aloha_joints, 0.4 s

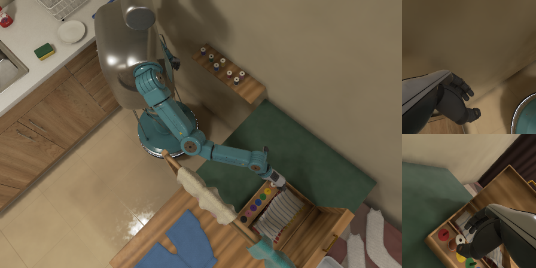R joints 31 50 4 55 24 -56 26, 487 -702 890, 4 -5 -100, 64 -76 7, 36, tips 15 21 125, 21 72 126, 4 72 126. L joints 2 34 -66 65 -11 -39 118, 163 293 513, -26 -21 -94, -72 -60 34, 30, tips 15 -24 124, 21 -69 125, 4 -69 125. Torso joints 346. Base. Camera 161 -876 2226, 4 35 -94, 97 -25 -6
[0.032, 0.587, -1.159, 1.131, -0.192, -0.679, 2.065, 0.31, 0.015, -0.024, 0.124, 0.021, -0.069, 0.125, 0.004, -0.069, 0.125, 0.542, 0.868, 0.078, 0.962, 0.426, -0.974, 0.450, 0.37, 0.015, 0.021, 0.125, 0.021, 0.072, 0.126, 0.004, 0.072, 0.126, 0.346, 0.000, 0.000, 0.000]

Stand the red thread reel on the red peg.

[0.032, 0.587, -1.159, 1.130, -0.192, -0.678, 2.065, 0.31, 0.015, -0.024, 0.124, 0.021, -0.069, 0.125, 0.004, -0.069, 0.125, 0.367, 0.881, 0.126, 1.313, 0.440, -1.136, 0.553, 0.38, 0.015, 0.021, 0.125, 0.021, 0.072, 0.126, 0.004, 0.072, 0.126, 0.346, 0.000, 0.000, 0.000]
